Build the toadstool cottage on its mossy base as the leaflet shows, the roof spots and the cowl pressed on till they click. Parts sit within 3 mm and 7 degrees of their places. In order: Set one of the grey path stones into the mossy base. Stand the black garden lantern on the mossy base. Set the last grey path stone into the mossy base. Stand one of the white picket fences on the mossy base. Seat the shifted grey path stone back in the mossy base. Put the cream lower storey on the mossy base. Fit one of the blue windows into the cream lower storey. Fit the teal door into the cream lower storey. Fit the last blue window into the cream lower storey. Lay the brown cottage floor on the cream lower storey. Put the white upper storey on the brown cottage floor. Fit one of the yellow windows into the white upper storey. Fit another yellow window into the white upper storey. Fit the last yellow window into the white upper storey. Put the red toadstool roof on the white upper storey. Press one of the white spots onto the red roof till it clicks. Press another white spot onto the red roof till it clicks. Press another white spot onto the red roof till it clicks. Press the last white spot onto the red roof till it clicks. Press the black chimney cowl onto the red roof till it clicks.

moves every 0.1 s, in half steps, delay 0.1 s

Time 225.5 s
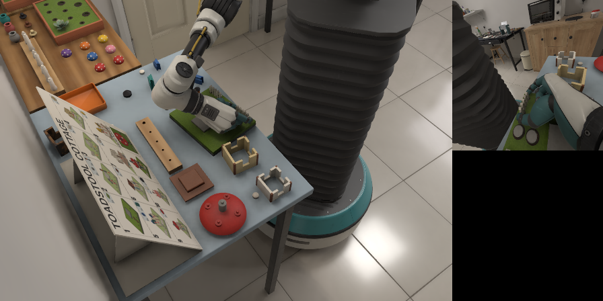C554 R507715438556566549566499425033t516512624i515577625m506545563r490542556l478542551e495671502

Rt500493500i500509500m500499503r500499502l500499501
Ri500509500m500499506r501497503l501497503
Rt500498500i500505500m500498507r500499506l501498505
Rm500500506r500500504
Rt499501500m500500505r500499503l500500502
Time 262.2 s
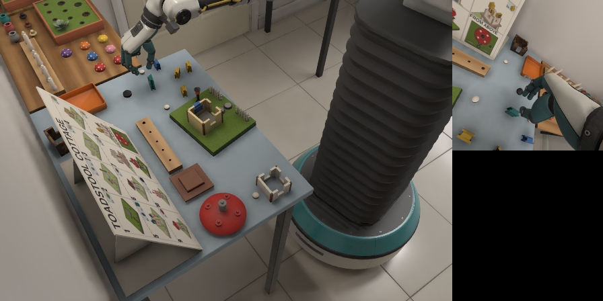C554 R436700473500600500408500462023t515528624i524566625m506566625r490540566l479539560e533657511

B514518477
B509512486
hold
hold
hold
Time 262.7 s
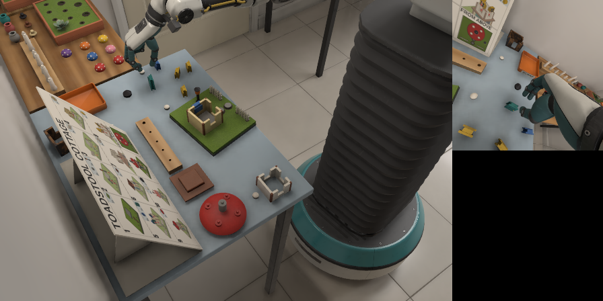C554 R438701476500600500405500468023t515528624i524566625m506566625r490540566l479539560e538657507

hold
hold
hold
R508508491
R510522487500498500500
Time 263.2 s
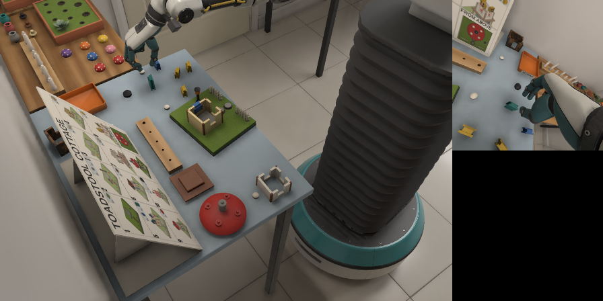C554 R438700476500600500405500468023t515528624i524566625m506566625r490540566l479539560e538657507

R511532488
R508528494500498500500
R506516498
hold
R502496499
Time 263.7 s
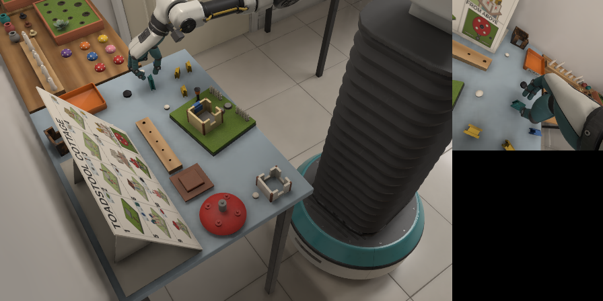C554 R439707474500600500406500466023t515528624i524566625m506566625r490540566l479539560e540659505

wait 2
R501514502
R501532502
R503540503
R503532500
R503518500
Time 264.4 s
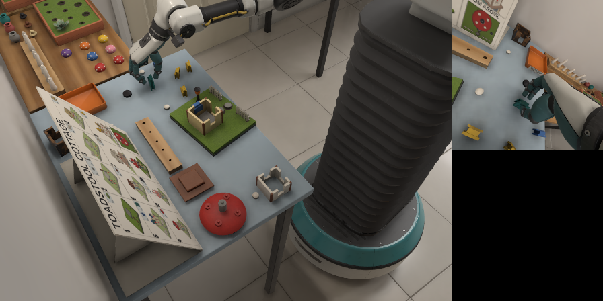C554 R439712475500600500406500466023t515528624i524566625m506566625r490540566l479539560e540659503

hold
hold
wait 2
Rt500504500i500497500m500495500
hold
Rt500504500i500496500m500495500
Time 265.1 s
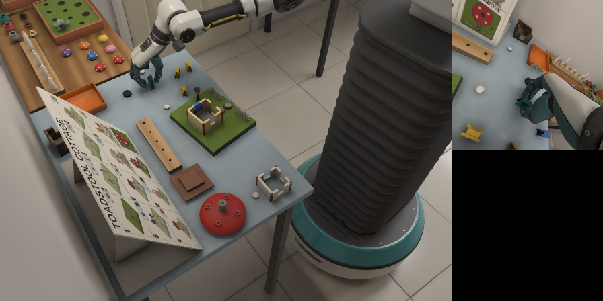C554 R439715475500600500406500466021t515529624i524565625m506565625r490540566l479539560e540660502

Rt500504500i500496500m500495500
Ri500496500m500495500
Rt500504500i500496500m500495500
Rt500499500i500496500m500500499
Rt500504499i500499500m500497499
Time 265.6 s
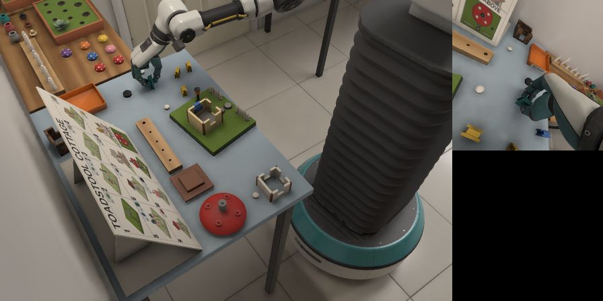C554 R439715475500600500406500466011t515533625i524560625m506558626r490540566l479539560e540660502

Rt501514496i499496499m500493497r500500498l500500498
Rt502522492i498493497m499489495r500500497
Rt502523491i498491496m499489494r500500497l501500497
Rt502523491i498489496m499487494r500500497
Rt502522492r500500497l501500498
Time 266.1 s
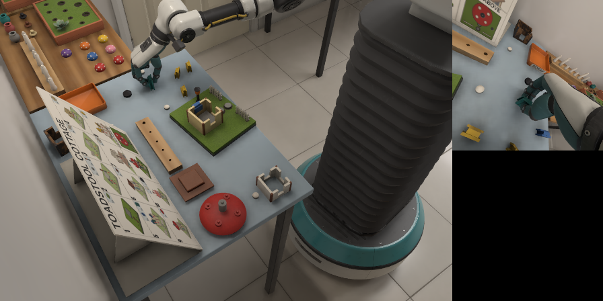C554 R439715475500600500406500466008t515535624i523559625m506557625r490540563l479539557e540660502

Rr500500497l500500498
Rr500500497l500500498
R503494500
R503488500499500498500r500501497l500501498
R512474493499496498500
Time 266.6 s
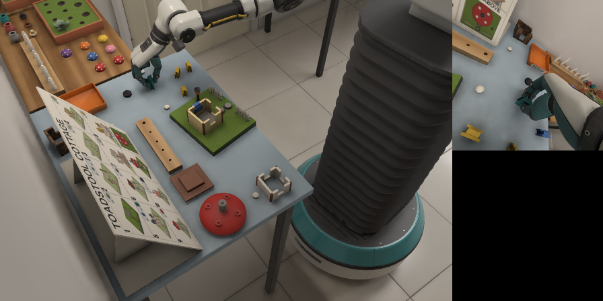C554 R439715475500600500406500466008t515535624i523559625m506557626r490540559l479540554e540660502

R526456478498492501500
R548448460498486501500r499501499l500501498
R566448445500480500500
R578454435500476500500
R583456431500474500500r500502499
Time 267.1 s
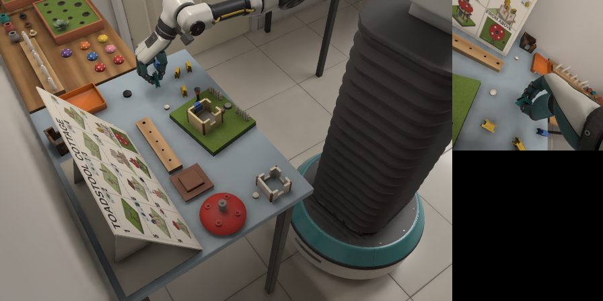C554 R446707468500600499409500459008t515535624i523559625m506557626r490541557l478541551e544662507

R583458431500474500500
R580458431499474498500
R582460429499474498500
R584460432499474498500
R587468438500478500500
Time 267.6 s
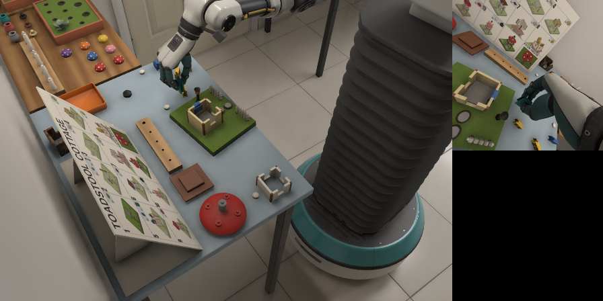C554 R466697452500600499420499440008t515535624i523559625m506557626r490543556l478541551e551667509

R587478451500482500500
R579492463500488497500
R565500475500492497500
R543510483
R522516492500498500500
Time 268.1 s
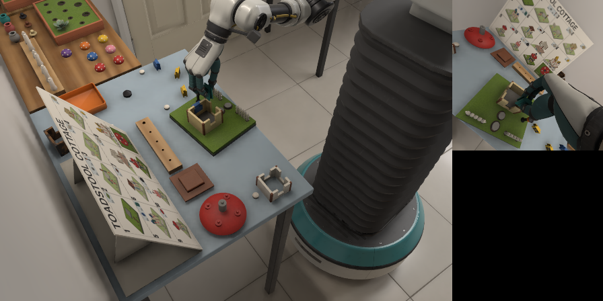C554 R484693441500600500428500430008t515535624i523559625m506557626r490543556l478541551e561673504

R507516496
R502508499t501522491m499488494
hold
R502498499
hold
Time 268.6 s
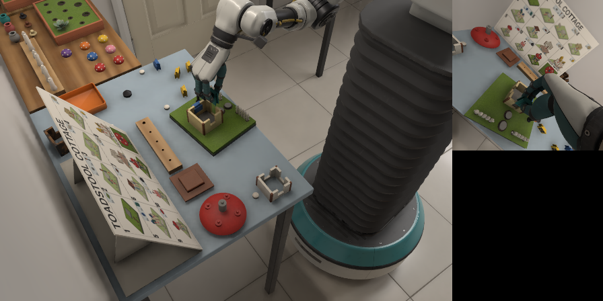C554 R487697440500600499429500429008t515535624i523559625m506557626r490543556l478541551e564675503

hold
R500498497500498500500
R499498496501498502500
R500502497501498502500
R502506499
R502510499
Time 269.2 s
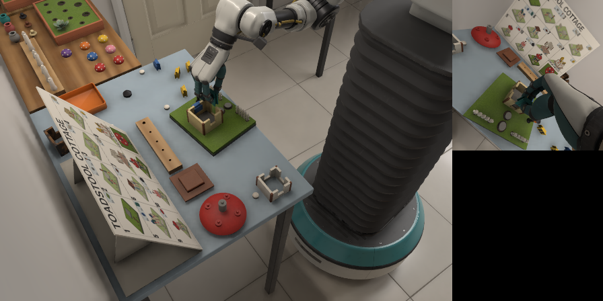C554 R487697440500600500430500429008t515535624i523559625m506557626r490543556l478541551e564675502

R502510499
R503510497
R503510497
R502510499
R502510499
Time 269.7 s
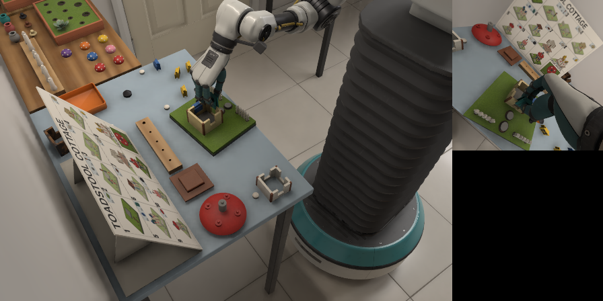C554 R487700439500600500430500429008t515535624i523559625m506557626r490543556l478541551e565676502

R503510500
R502512499
R502510499
R502510499
R502510499
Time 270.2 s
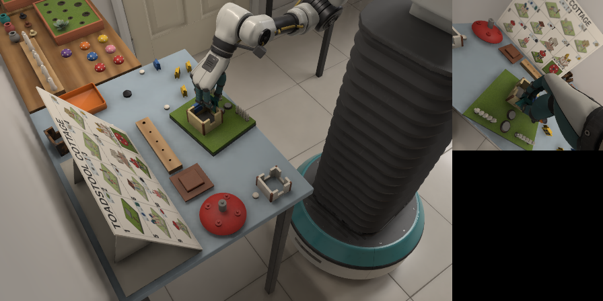C554 R487704440500600500430500428008t515535624i523558625m506557626r490543556l478541551e566676501

R502510499
R502510499
R502510499
R502510499
R502510499t500522492
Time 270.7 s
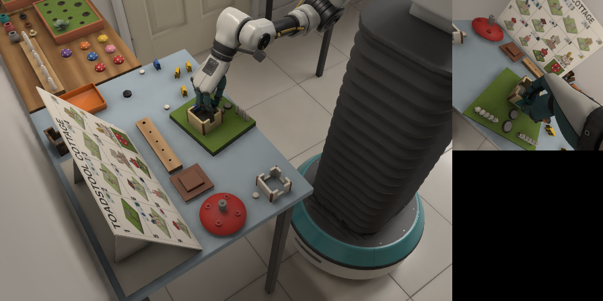C554 R487707440500600500430500429008t515535624i523558625m506557626r490543556l478541551e567677501

R502510499
R502510499
R502508499
hold
hold
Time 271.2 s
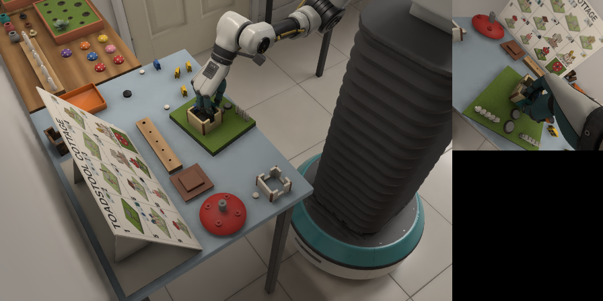C554 R487709439500600500430500429008t514535624i523558625m505557626r490543556l478541551e568677501

R502498499
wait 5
Rt501513496i499494498m500493497
R503498500t500501500i500499500m500499500
Rt500498500i500502500m500502500
Rt500497500i500504500m500504500
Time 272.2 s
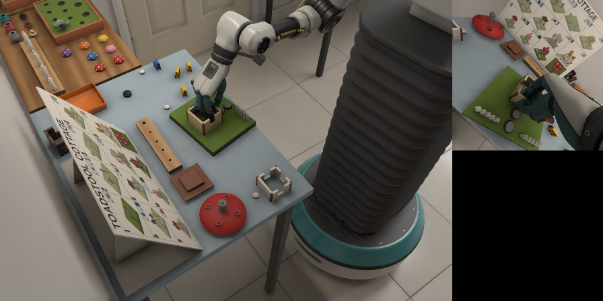C554 R487709440500600500430500429009t514534625i523558625m506557626r490543556l478541551e568677501

Rt500494500i500507500m500509500r500499502l500499501
Ri500507500m500508500r500498504l500499503
Rt501497500i500503500m500504500r500499503l501498506
Rr500499506
R502492499m501499499
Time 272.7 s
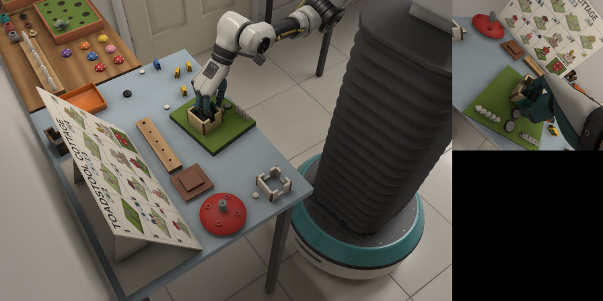C554 R487709440500600500430500429024t515527625i523566625m506566626r490541560l479539555e568677501

R502482499r500500503l500500502
R500470500r500500502l500500502
R500462500i501500500r500500502
R497452503l500500502
R489440512500502500500r500499501
